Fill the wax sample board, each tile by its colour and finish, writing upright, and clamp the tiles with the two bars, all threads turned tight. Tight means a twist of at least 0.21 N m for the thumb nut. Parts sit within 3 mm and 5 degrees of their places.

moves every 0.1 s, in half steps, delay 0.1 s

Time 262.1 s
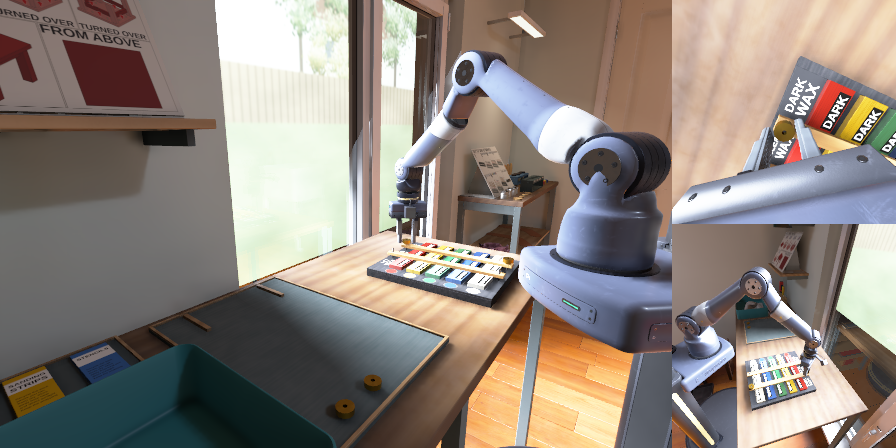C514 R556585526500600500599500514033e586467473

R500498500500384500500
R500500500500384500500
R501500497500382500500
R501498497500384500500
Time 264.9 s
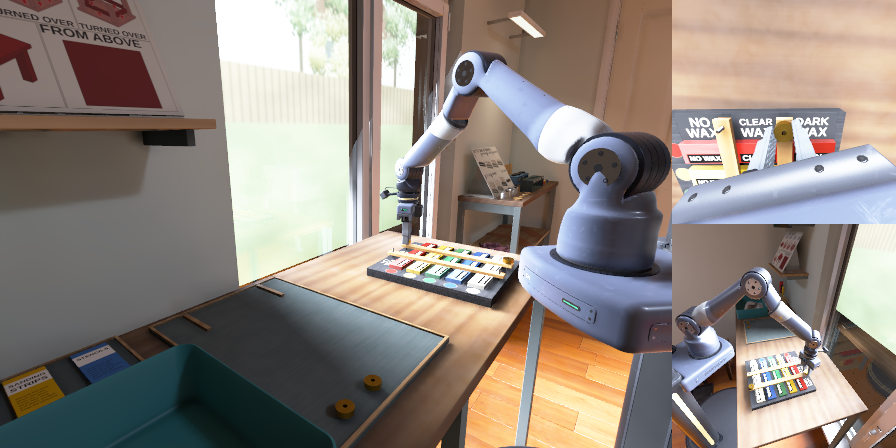C514 R556585526499600500556500583025e586467473

R501500497500618500500
R501500497500618500500
R501500497500618500500
R501500497500616500500
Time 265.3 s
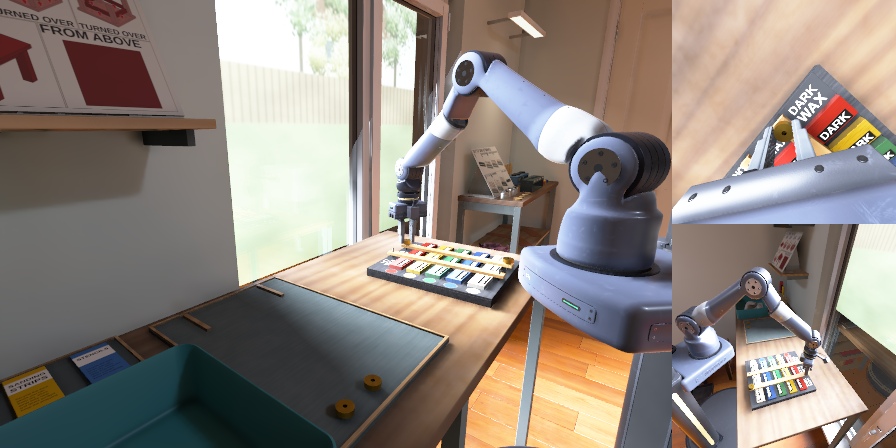C514 R557585526499600500598500520025e586467473

R501500497500616500500
R501500497500616500500
R501500497500616500500
R501500497500618500500
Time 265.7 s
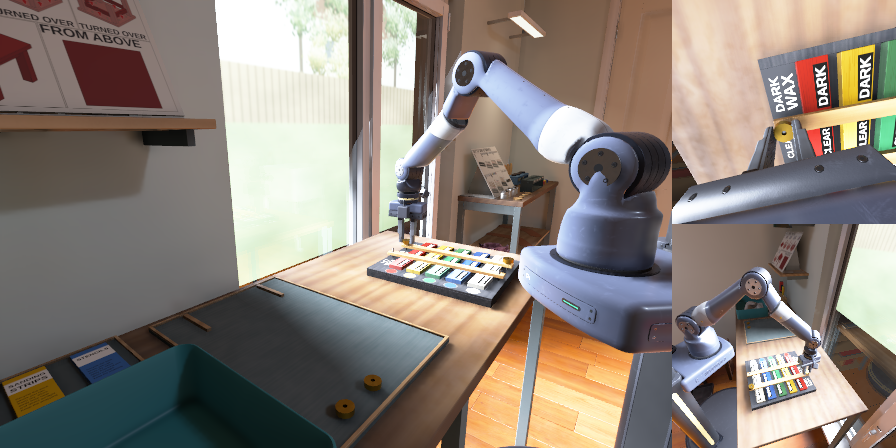C514 R557585526500600500578500437025e586467473

R499500498500616500500
R499500498500616500500
R499500498500616500500
R499500498500616500500
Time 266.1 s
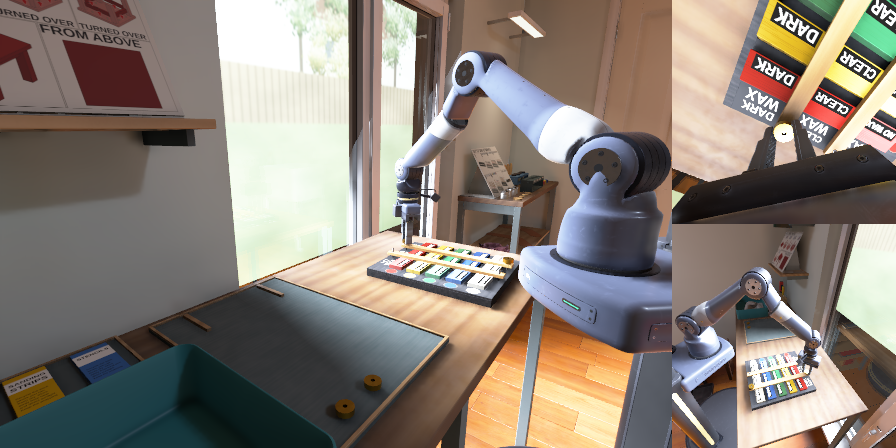C514 R557585526500600500491500400025e586467473

R499500498500614500500
R499500498500594500500
R499500498500568500510
R499500498500536500508
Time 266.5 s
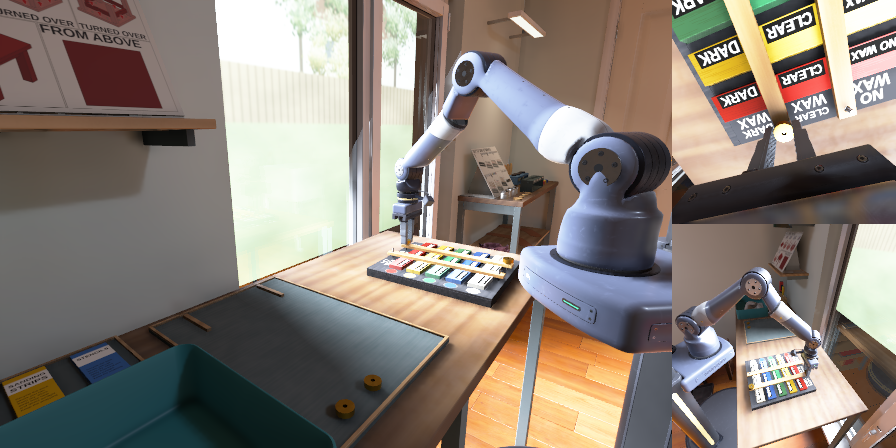C514 R557585526500600500432500427025e586467473

hold
hold
hold
hold
R502498499501452502500
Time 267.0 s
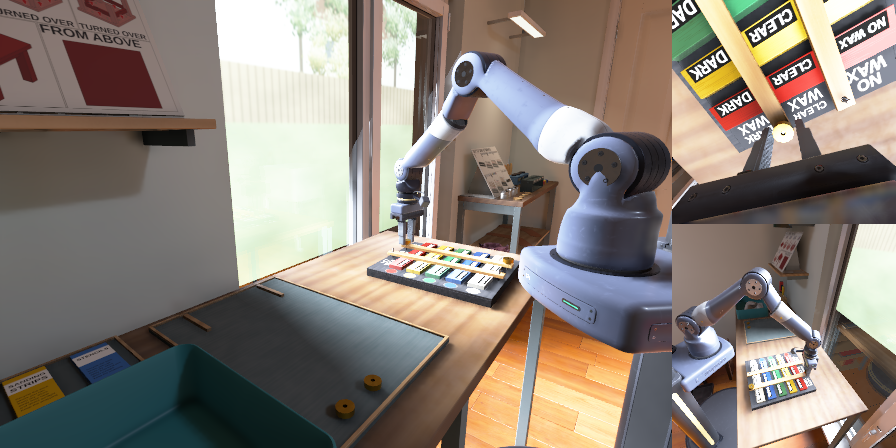C514 R556585526500600500425500433033e586467473

R502498499501402502500
R502498499500384500500
R500498500500382500500
R500498500500384500500
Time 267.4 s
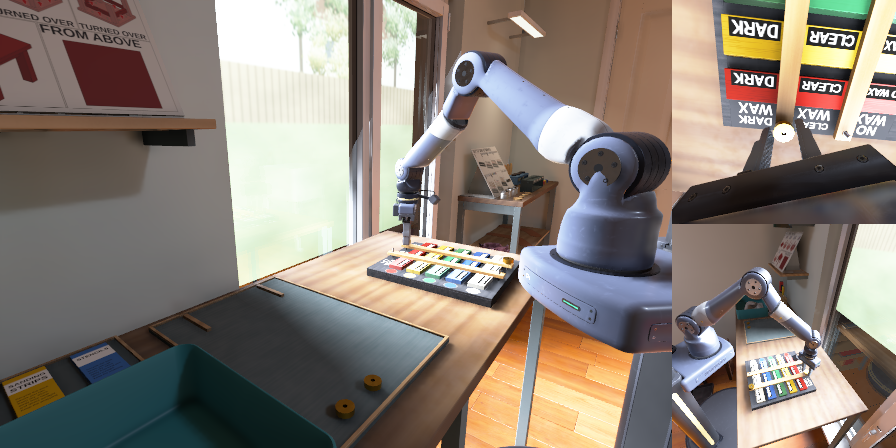C514 R557585526500600500485500401033e586467473

R502498499500384500500
R501498497500382500500
R501498497500386500500
R501498497500384500500
